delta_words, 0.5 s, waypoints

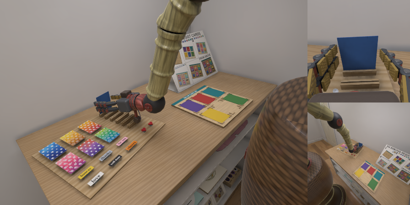R -239 415 762, -80 25 54, 56 0 83, 86. Base. Camera 489, -2 49 87, 100 5 0

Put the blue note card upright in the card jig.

R down 1 close 12 B500500500
